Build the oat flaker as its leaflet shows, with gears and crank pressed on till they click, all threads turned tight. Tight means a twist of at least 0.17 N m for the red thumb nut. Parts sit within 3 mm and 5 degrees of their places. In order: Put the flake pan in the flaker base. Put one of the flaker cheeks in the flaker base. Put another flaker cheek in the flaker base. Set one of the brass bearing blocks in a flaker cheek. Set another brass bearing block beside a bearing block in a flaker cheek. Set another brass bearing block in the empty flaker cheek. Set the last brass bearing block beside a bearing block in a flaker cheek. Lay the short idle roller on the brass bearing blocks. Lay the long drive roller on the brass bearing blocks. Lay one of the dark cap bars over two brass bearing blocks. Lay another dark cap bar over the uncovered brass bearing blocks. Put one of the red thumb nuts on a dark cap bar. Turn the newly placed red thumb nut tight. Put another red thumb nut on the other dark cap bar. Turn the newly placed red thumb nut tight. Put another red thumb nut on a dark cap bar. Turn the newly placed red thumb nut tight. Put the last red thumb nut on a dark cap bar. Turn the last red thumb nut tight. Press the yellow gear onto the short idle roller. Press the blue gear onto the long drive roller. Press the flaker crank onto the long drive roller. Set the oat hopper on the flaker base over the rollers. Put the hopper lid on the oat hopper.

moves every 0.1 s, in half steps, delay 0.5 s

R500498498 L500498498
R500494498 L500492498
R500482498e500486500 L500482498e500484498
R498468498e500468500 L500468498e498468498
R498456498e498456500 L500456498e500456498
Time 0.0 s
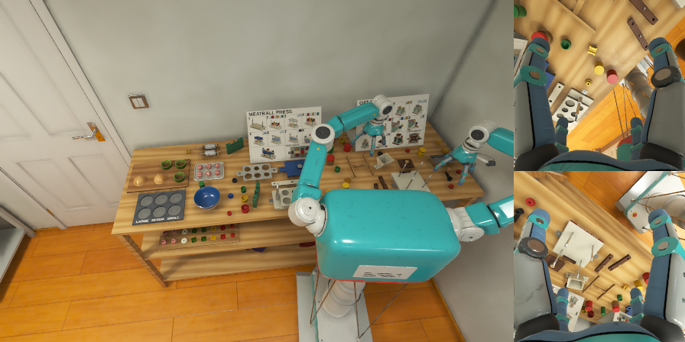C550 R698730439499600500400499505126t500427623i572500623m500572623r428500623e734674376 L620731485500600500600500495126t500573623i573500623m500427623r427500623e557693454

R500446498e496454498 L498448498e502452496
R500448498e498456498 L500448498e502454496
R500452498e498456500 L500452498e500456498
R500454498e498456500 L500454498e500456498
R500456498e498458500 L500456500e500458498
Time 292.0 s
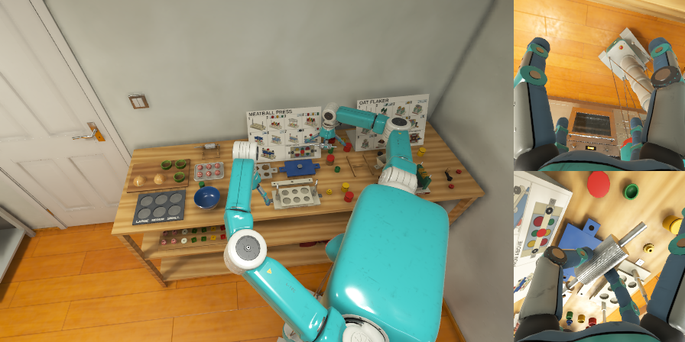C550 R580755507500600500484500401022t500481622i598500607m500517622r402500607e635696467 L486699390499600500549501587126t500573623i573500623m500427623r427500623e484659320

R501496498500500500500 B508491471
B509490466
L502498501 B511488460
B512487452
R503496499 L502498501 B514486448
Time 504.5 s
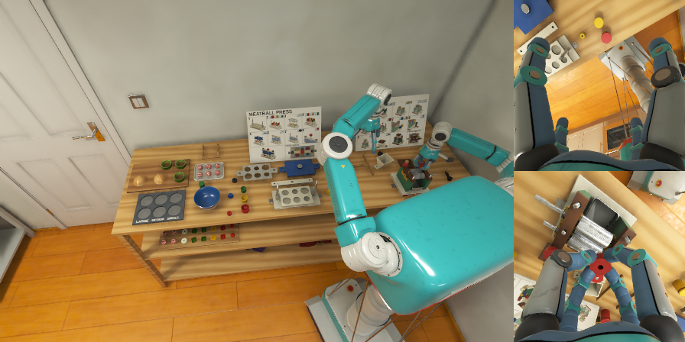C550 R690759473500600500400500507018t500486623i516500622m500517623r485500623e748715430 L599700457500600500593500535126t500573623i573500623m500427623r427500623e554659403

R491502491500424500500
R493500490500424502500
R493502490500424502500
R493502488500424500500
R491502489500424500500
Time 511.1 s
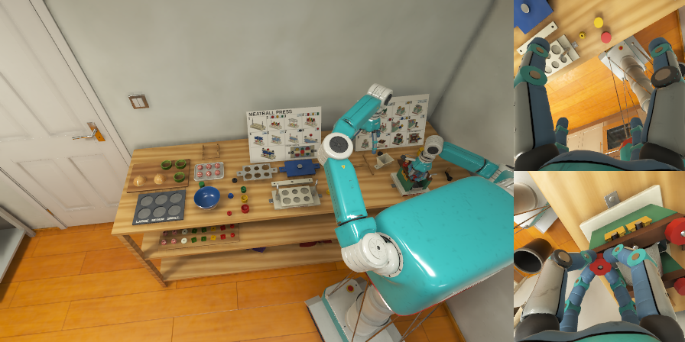C550 R682772465498600500595502532017t500486623i516500622m500516622r485500623e743729425 L599699457500600500594500535126t500573623i573500623m500427623r427500623e554659403

Rt500517490i478500487m500476485r524500485
R500500498500496500500t500506497i492500497m500491496r509500496
R500500498500482500500t500499500i501500500m500501500r499500500
R500500498500462500500t500498500i502500500m500502500r498500500
R500500498500430500500t500497500i503500500m500503500r497500500e515474511
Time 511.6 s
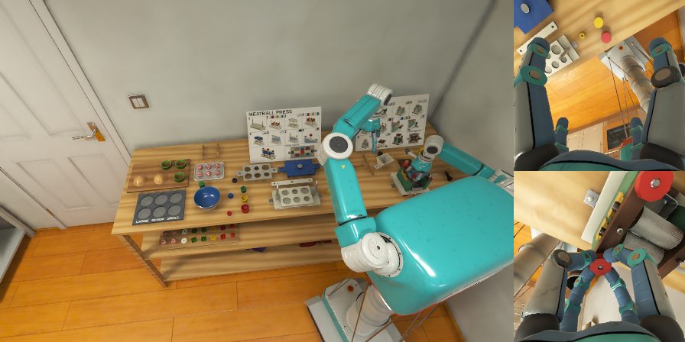C550 R682772465498600499598502480017t500486623i516500622m500516622r486500623e741734423 L599699457500600500593500535126t500573623i573500623m500427623r427500623e554659403

R502500498502400502500t500496500i504500500m500503500r496500500
R502498500502386502500t500494500i505500500m500504500r494500500
R500496500502382502500t500495500i503500500
R500496498500382500500m500501500r497500500
R500496498502382500500t500499500r499500500
R500498498502384502500
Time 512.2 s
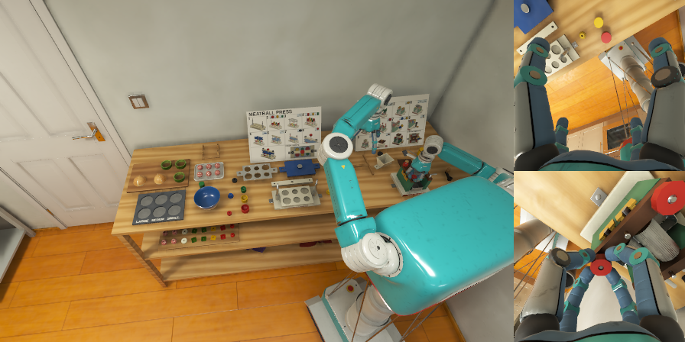C550 R682772465498600499599502510023t500484623i519500623m500520623r483500623e742731425 L599700457500600500593500535126t500573623i573500623m500427623r427500623e554659403

R500498500500384502500
R502498500500382500500
R500496500502382500500
R502494498502384502500
R502494498500384502500
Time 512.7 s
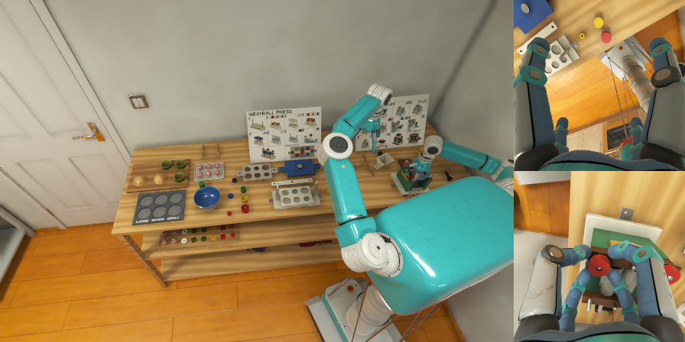C550 R682772465498600499537501593032t500478623i522500623m500523623r478500623e746722428 L599699457500600500593500535126t500573623i573500623m500427623r427500623e554659403

R504496498500382500500
R502496498502382500500
R500496500502382502500
R500496500502384502500
R502498498502384500500
